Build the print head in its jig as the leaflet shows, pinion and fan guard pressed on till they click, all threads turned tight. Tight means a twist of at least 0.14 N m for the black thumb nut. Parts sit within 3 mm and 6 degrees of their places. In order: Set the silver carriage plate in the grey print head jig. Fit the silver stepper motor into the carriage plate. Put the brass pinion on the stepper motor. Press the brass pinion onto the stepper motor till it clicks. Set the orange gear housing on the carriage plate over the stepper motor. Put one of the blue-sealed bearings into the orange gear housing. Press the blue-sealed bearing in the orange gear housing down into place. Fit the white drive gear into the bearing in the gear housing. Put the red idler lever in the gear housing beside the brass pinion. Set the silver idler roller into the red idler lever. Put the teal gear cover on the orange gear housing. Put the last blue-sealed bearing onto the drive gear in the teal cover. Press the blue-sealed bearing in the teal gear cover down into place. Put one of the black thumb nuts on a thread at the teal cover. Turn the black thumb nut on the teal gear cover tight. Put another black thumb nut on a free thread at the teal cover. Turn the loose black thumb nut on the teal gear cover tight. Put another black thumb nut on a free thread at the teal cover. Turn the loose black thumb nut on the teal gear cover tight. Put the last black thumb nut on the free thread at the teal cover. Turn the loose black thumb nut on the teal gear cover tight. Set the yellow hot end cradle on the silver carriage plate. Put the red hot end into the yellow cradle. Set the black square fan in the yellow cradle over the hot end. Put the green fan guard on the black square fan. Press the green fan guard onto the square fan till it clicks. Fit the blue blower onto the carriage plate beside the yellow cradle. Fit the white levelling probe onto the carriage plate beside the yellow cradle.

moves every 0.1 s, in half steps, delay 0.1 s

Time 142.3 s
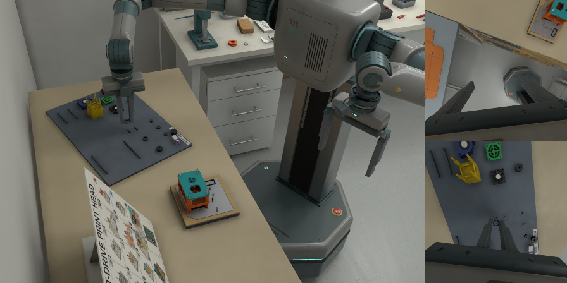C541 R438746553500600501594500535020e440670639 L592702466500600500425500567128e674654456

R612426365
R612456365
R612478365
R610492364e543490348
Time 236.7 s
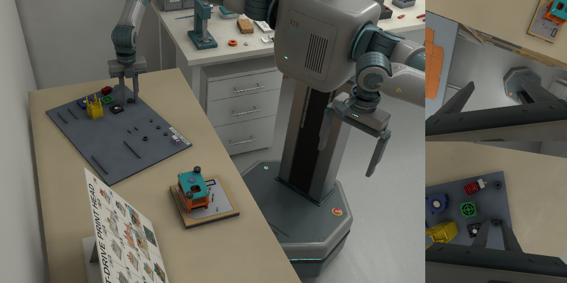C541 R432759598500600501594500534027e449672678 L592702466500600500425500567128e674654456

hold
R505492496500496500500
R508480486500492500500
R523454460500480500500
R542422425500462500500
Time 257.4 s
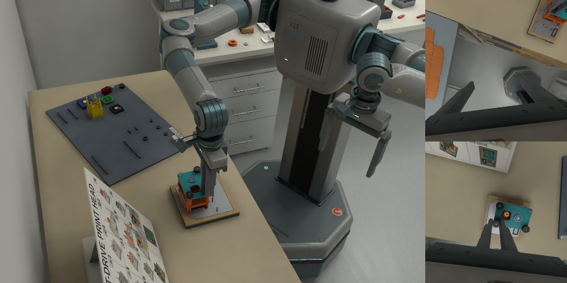C541 R505740470500600500471500596020e480665552 L593702465500600500425500567128e674655456

R500498504500644500500
R500498504500644500500
R500498504500646500500
R500498504500646500500
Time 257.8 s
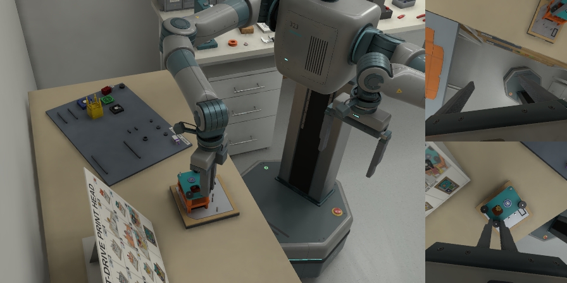C541 R505740470500600500552500585020e480664551 L593702465500600500425500567128e674655456

R500498504500646500500
R500498504500644500500
R500498504500644500500
R500498504500646500500
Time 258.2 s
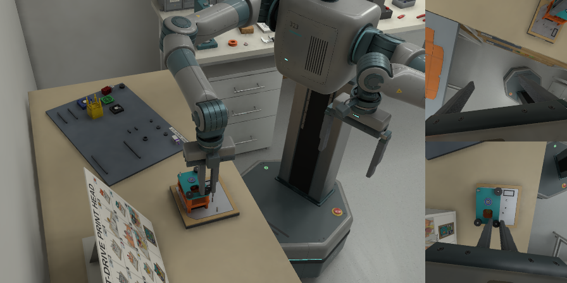C541 R505740470500600501599500517020e480663551 L593702465500600500425500567128e674655456

R500498504500646500500
R500498504500646500500
R501498503500644500500
R501498503500644500500
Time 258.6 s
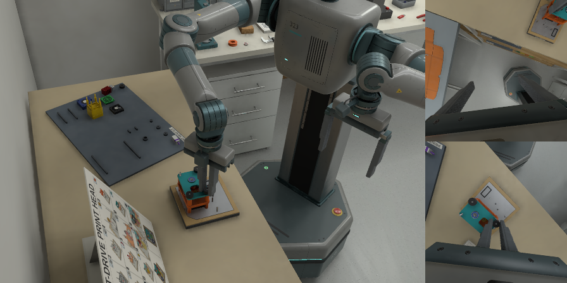C541 R505740470500600501577500437020e481661551 L593702465500600500425500567128e674655456

R501498503500646500500
R501498503500646500500
R501498503500646500500
R501498503499644502500
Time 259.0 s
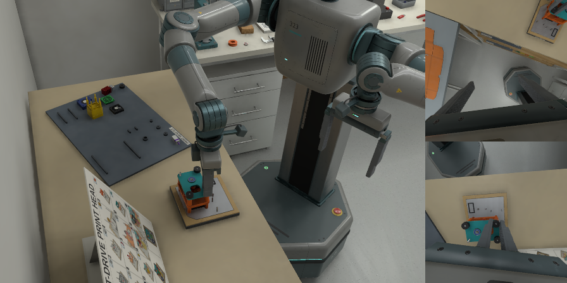C541 R505740470501600500503500400020e481659551 L593702465500600500425500567128e674655456

R501498503499638502500
R501498503500598500500
R501498503500552500500
hold
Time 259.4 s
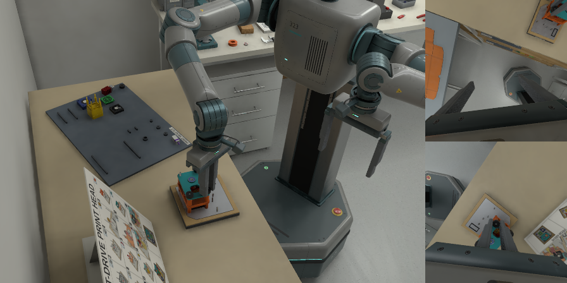C541 R505740470500600500432500427020e482657551 L593702465500600500425500567128e674655456

hold
hold
R501498503500454500510
R501498503500406500508
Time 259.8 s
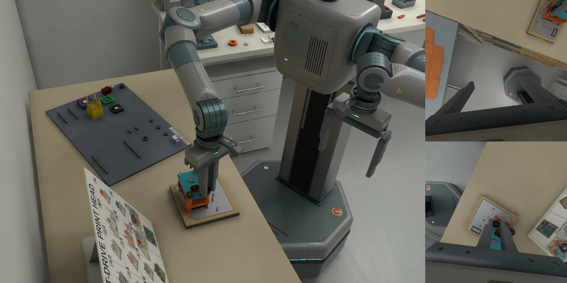C541 R505740470500600500427500432020e482657551 L593702465500600500425500567128e674655456

R501498503500368500500
R498498503500358500500
R500498504500356500500
R500498504500354500500
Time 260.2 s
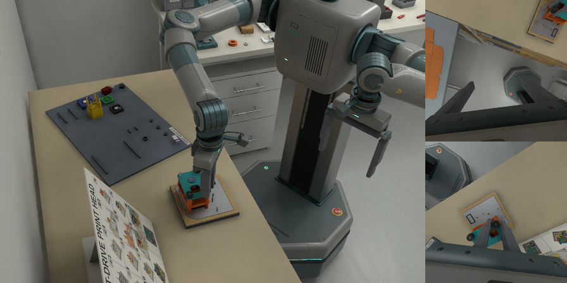C541 R505740470500600500481500402028e481659551 L593702465500600500425500567128e674655456

R500498504500354500500
R501498503500354500500
R499498502500356500500
R499498502500356500500
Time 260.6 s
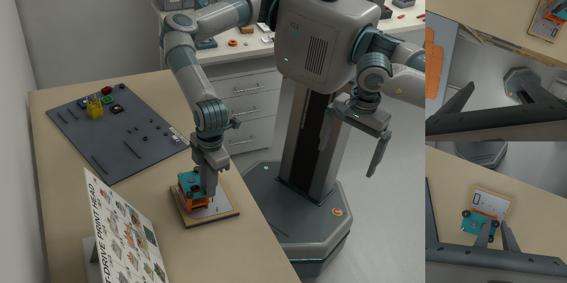C541 R505740470500600501561500421028e481662551 L593702465500600500425500567128e674655456

R500498504500356500500
R500498504500354500500
R501498503500354500500
R501498503500354500500
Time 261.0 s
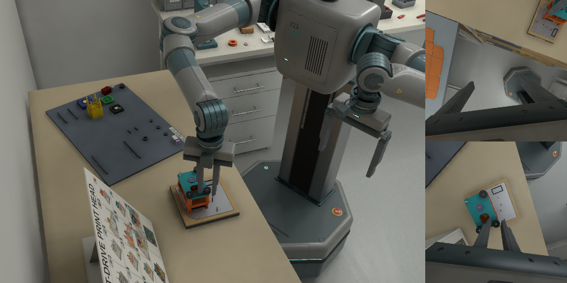C541 R505740470500600501600500494028e480664551 L593702465500600500425500567128e674655456

R501498503500356500500
R501498503501356498500
R501498503500356500500
R499498502500354500500
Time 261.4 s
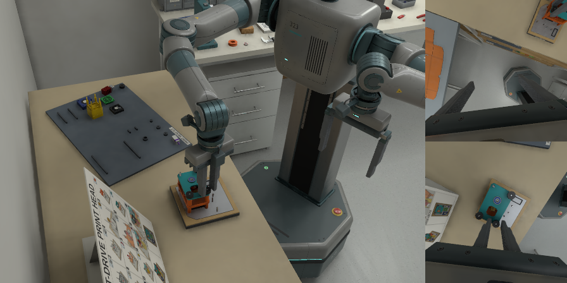C541 R505740470500600500571500571028e480666551 L593702465500600500425500567128e674655456

R501498503500354500500
R500498504500354500500
R500498504500356500500
R500498504500356500500
